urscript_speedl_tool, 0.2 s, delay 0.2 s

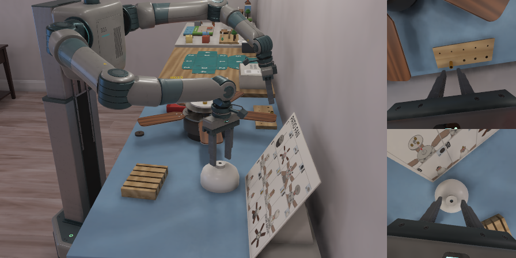R 86 674 1176, 0 100 1, -77 0 -64, 60. L 350 649 1673, 21 98 -2, 9 0 100, 34. Base. Camera 771, -1 43 90, 100 1 0

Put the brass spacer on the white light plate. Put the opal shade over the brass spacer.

speedl(in_tool([0.000, 0.000, 0.000, 0.00, 0.00, 0.00]), a=5) # right
rq_move(135) # right
speedl(in_tool([0.001, 0.001, 0.094, 0.00, 0.00, 0.00]), a=5) # left
rq_move(187) # left
set_base([0.000, 0.000, 0.00])
